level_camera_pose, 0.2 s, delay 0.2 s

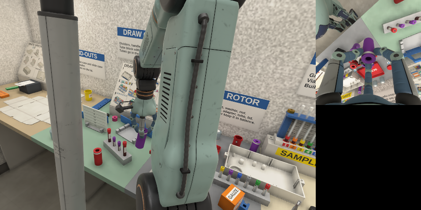R -26 395 559, 0 100 1, 5 -1 100, 29, tips 0 -22 146, 20 11 146, -20 11 146. Base. Camera 1474, 4 44 90, 100 -8 0
R494599390500600501505499600029t500500500i500500500m500500500 B500500500

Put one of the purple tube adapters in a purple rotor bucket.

R494599390500600501505499600014t500510496i487490493m512494494 B499458500
